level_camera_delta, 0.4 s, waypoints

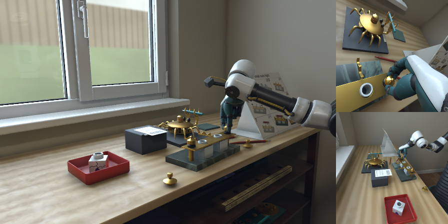R 212 229 942, -1 100 -1, -3 1 100, 18, tips 14 30 124, 24 63 125, 7 63 124, -10 41 56, -22 42 51. Base. Camera 317, 0 18 98, 100 2 0

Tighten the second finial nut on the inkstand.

R498499500501570499504t500498500i500503500m500503500r500500501l500500500 B500500500
